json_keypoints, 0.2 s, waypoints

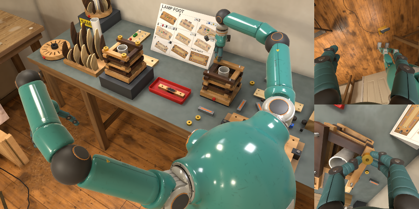R 557 -434 184, -1 -1 -100, 80 -60 0, 16, tips 0 -17 145, 12 16 146, -12 16 146. L 401 458 358, 0 -1 -100, 0 -100 1, 126, tips 0 75 145, 12 -74 147, -12 -74 147. Base. Camera -316 449 1112, 60 -34 -73, -53 -84 -5
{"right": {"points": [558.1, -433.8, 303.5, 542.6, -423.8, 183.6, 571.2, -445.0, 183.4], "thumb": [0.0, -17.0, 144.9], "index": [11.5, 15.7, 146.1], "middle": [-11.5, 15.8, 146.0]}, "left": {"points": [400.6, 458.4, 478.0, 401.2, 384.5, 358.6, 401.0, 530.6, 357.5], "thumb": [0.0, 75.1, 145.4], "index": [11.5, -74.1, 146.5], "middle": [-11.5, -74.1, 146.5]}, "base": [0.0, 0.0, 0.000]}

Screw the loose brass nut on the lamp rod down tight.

{"right": {"points": [557.6, -434.3, 303.8, 552.6, -425.2, 183.8, 561.8, -444.9, 183.8], "thumb": [0.0, -2.6, 139.4], "index": [11.5, 4.4, 142.1], "middle": [-11.5, 5.4, 142.0]}, "left": {"points": [400.8, 457.4, 478.2, 401.0, 384.3, 358.3, 400.9, 530.4, 358.2]}, "base": [0.5, 0.2, 0.000]}
